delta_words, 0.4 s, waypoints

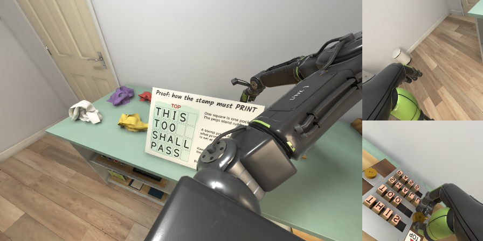R 364 397 605, 0 100 0, 36 0 93, 17, tips 16 31 125, 24 62 125, 6 63 126, -10 43 55, -22 42 51. L -571 240 -68, 0 100 0, 87 0 -50, 96, tips 15 12 123, 21 -106 124, 4 -106 125, -13 -107 122, -28 -104 102. Base. Head -60 40. Camera 485, 0 65 76, 100 0 0

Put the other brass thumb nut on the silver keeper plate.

R right 44 down 7 away 10 ccw 15 close 14t500513497i499496499m500492497r500500500l500500500 L right 1 up 1 tipaway 0 B500500500 E501500
